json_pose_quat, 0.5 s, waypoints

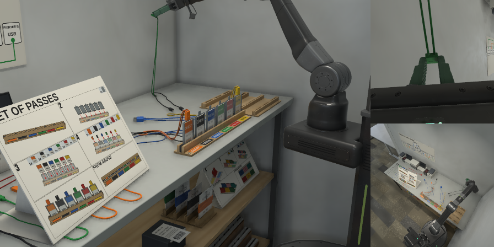R 819 205 1286, 44 79 -43, -87 49 0, 20. Base. Camera -723 1481 1413, 69 -65 -31, -69 -73 0
{"arm": {"position": [0.819, 0.205, 1.286], "rotation": [0.460, -0.430, 0.729, 0.270], "gripper": 0.020}, "base": [0.000, 0.000, 0.000]}

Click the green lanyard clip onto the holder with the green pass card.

{"arm": {"position": [0.820, 0.198, 1.310], "rotation": [0.461, -0.430, 0.728, 0.270], "gripper": 0.000}, "base": [0.001, 0.000, 0.000]}
